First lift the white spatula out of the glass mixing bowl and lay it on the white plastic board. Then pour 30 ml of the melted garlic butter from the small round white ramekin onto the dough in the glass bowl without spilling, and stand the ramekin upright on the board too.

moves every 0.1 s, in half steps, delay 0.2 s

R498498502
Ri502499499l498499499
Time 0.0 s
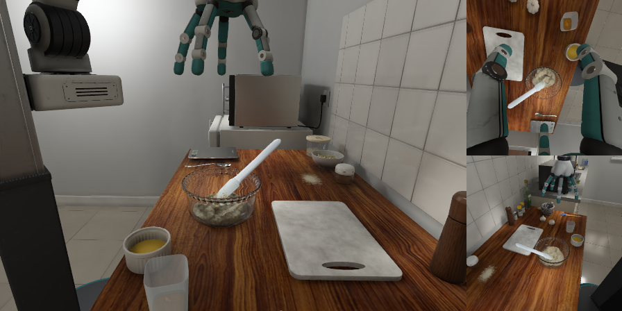C517 R497496370500600500430500571158t500410647i585472647m553573647r447573647l415472647e416391414

Ri510497495l490497495
Ri519494489l481494489
Ri518494489l482494489
Ri516495489l484495489
Ri511496491l489496491
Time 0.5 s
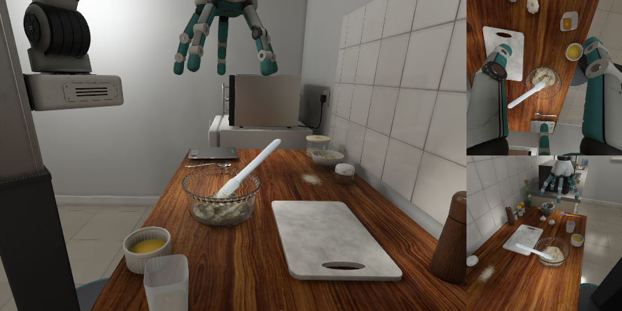C517 R497496370500600500430500571158t500410647i598468640m553573647r447573647l402468640e416391414

Ri507498494l493498494
hold
hold
R501502504498502500500t500504500m498497500r502497500
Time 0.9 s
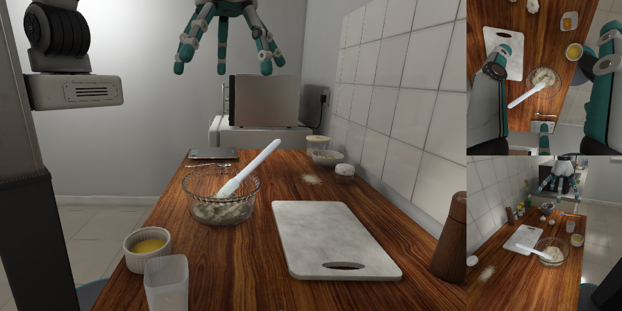C517 R497496370500600500430500571158t500410647i612464630m553573647r447573647l388464630e416391414

R503506509494502501500t500507500m496494500r504494500
R503510517489504502500t500510500m494492500r506492500
R505516527483508503500t500510500m494492500r506492500
R509526538475514502500t500508500m494492500r506492500
R511534551469518503500t500506500m494492500r506492500
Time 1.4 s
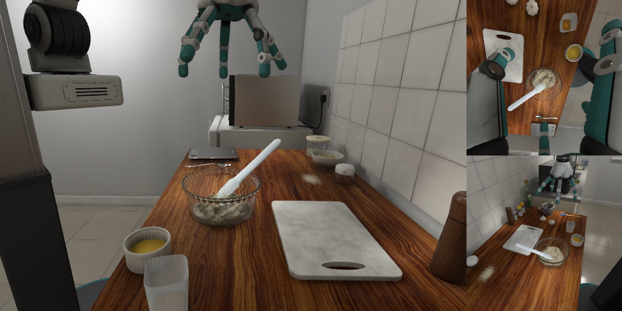C517 R498497371499600496431503573148t500418647i612464629m548567647r452567647l388464629e416391415

R513540561467518500500t500505500m494491500r506491500
R517546566466520498500t500506500m494491500r506491500
R516550570465520492500t500507500m494491500r506491500
R517552574468520486500t500508500m493491500r507491500
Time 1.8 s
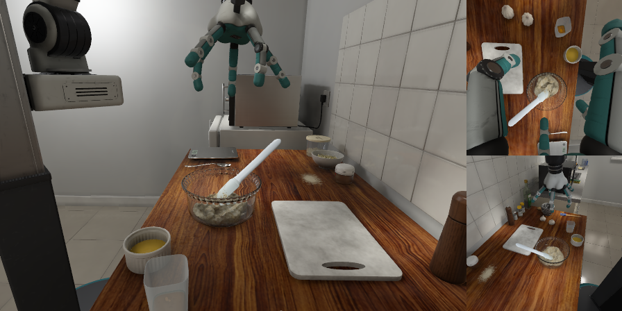C517 R500504381496597475440518578125t500427647i612464629m541556647r459556647l388464629e419391420

R517554576471520479500t500508500m493491500r507491500
R518558578476520473500t500508500m493491500r507491500
R516558578482520466500t500508500m493491500r507491500
R516556578487520461500t500508500m493491500r507491500
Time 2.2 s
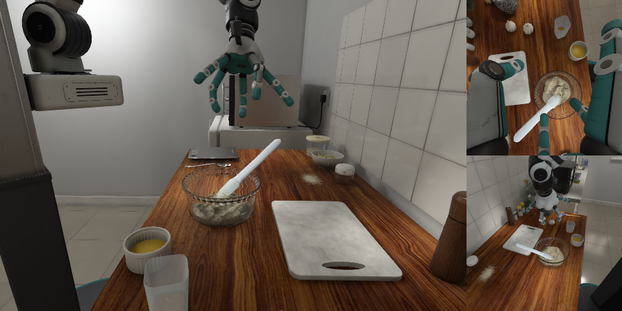C517 R505516396499588453455542579101t500437647i612464629m533545647r467545647l388464629e427394428

R515554576494518456500t500508500m493491500r507491500
R514554570500518453500t500509500m497495500r503495500
R513550565505516452500t500510500m497496500r502496500
R511546561508516453500t500511500
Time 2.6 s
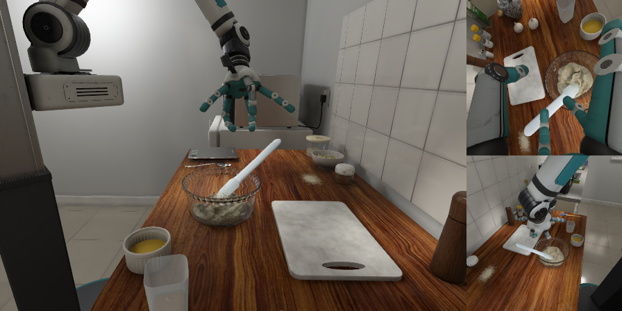C517 R509528413515581443481559578076t500447647i612464629m525535647r475535647l387464629e435399437

R512542557512514453500t500504499m497496499r503496499
R510536546512512457500t500513496i496501504m493490496r508490496l504501504
R507528538513510464500t500503500i501500500m501500500r500500499l499500500
R503520527509508475500t500506499i499500501m498498499r502498499l501500501
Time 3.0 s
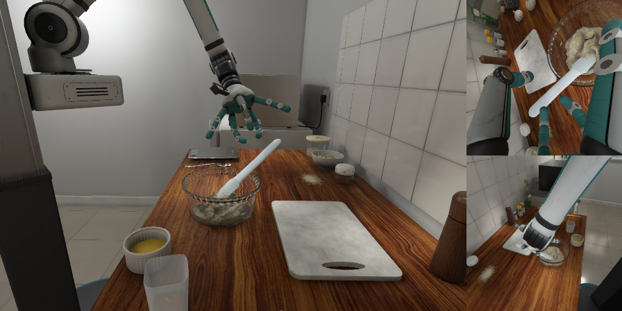C517 R513539427535575443511557582062t500459647i613464629m522531647r477531647l387464629e441405446

R501512514507506485500t500497502i501500499m504505502r496505502l499500499
R501504506503502492500t500498501i502499498l498499498
hold
Ri502499498l498499498
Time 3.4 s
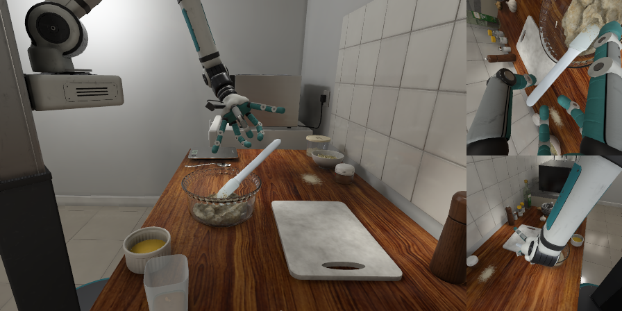C517 R515544434546570446527547584055t500464646i611464631m521528646r479528646l389464631e444408451

hold
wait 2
R498498498
R499496496
hold
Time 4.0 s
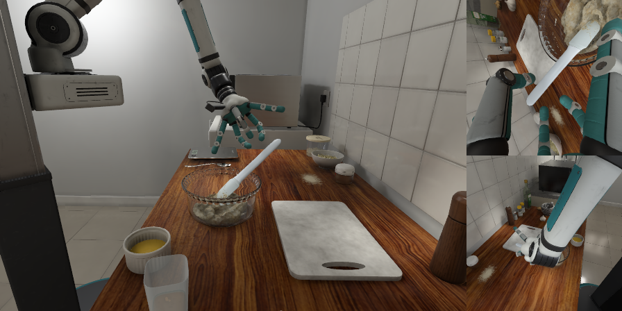C517 R515544434547570446527547584059t500462647i613463629m522530647r478530647l387463629e443408451

R498498498
hold
Rm499499500r501500500
R502502498t500504500m497496500r503497500
R507510497t500507500m495494500r504494500
R514520492t500510500m496495500r506492500
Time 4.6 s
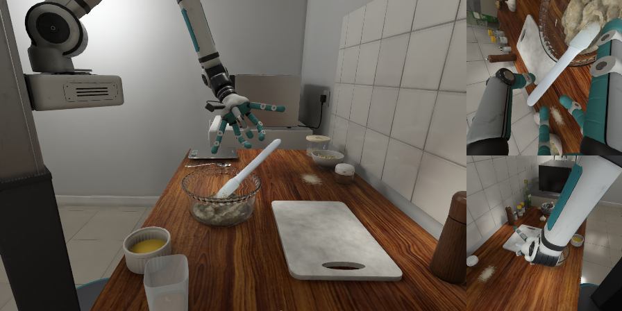C517 R515543433547570446527547584059t500462647i613463629m522530647r478530647l387463629e443408451

R521528487t500505500m496495500r503495500
R523530484t500505500m497495500r503495500
R520532479t500508497i499501501m495493497r504494497l501501501
R516524480500500498500t500501500i500501500m499498500r501499500l500501500
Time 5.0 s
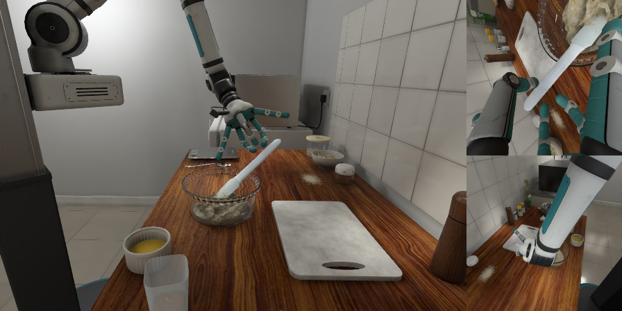C517 R518548431547570446527548584042t500471647i613463629m517524647r483523647l387463629e447412451

R511516486t500499500i500500499r500500501l500500499
R506506491t500498501i501499499r499501501l499499499
R501502496
hold
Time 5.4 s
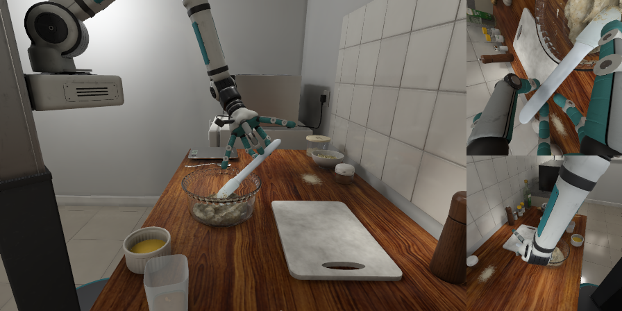C517 R522553428547569446527547584036t500474646i612464630m515521647r485521647l388464630e452417450

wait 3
Rt500501500m498498499r501499500
Rt500504500m496495499r503496500
hold
Rt500504500m497496500r503496500
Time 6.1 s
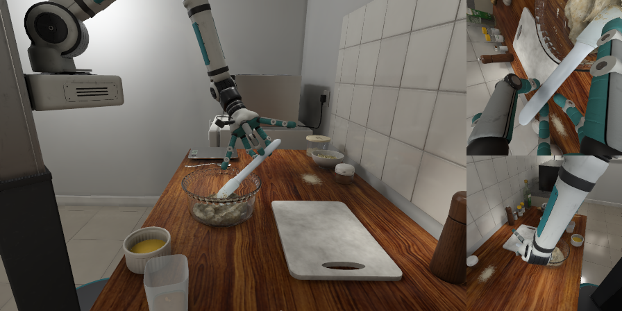C517 R522554428547569446527547584034t500475646i613463629m515520647r485520647l387463629e453417449

Rt500504500m497497500r503496500
Rt500504500m497497500r503496500
Rt500504500m497496500r503496500
Rt500504500m498496500r503496500
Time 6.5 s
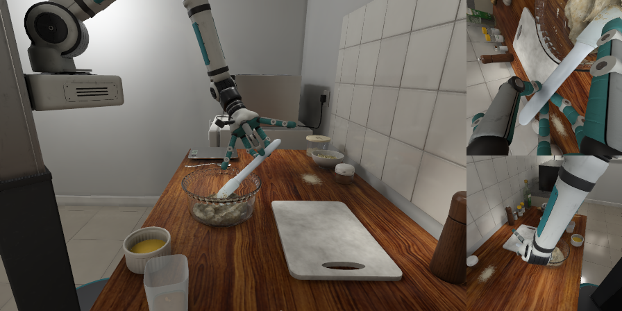C517 R522554428547569446527547584022t500480646i613463629m511515646r488516647l387463629e453417449

Rt500504500m498496500r504495499
Rt500504500m497496500r504495499
Rt500504500m497496500r501499499
Rt500499500m497495500
